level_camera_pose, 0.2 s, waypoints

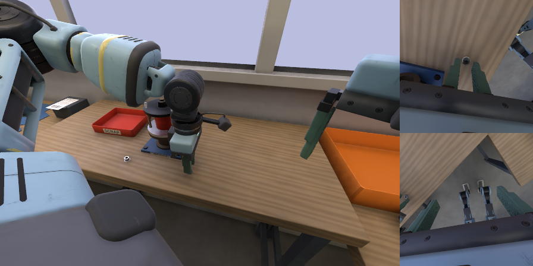R 196 150 128, 0 100 0, 70 0 -71, 110. L -29 325 306, 0 100 0, -21 0 -98, 22. Camera 357, 0 58 81, 100 0 0
R549538282500600500570500429110 L493581326500600500479500402022

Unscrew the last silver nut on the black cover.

R549537282500600500570500429110 L492570328500600500456500410022
